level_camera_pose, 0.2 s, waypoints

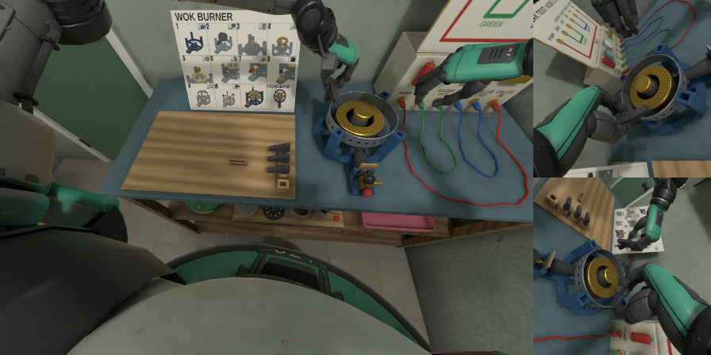R 372 289 351, 11 94 33, -88 -6 46, 19, tips 15 30 124, 24 64 125, 6 64 125, -10 40 66, -21 39 60. L 170 316 451, 2 97 24, -97 7 -21, 7, tips 15 -36 124, 24 -57 126, 7 -58 125, -10 -43 56, -22 -42 51. Base. Head 14 57. Camera 511, -2 89 47, 100 2 0
R593572338511594533412494546019t500500500i500500500m500500500r500500500l500500500 L542579363502597524403507479007t500500500i500500500m500500500r500500500l500500500 B500500500 E500500

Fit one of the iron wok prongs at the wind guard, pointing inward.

R593572338511594533412494546020r500500499 L545579367500596527407510464000t502483494i498509497m499507497r500501500l501501501
